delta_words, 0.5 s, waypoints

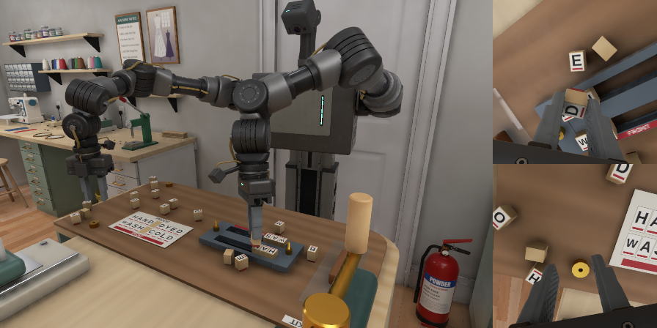R -439 346 803, 0 100 0, 100 0 -8, 36. L 13 344 590, 2 98 -19, -24 19 95, 23. Base. Camera 433, -1 30 95, 100 2 0

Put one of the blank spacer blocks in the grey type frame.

R left 48 down 24 away 16 cw 24 L left 13 down 9 away 28 cw 41 tipright 10 close 3 B500500500
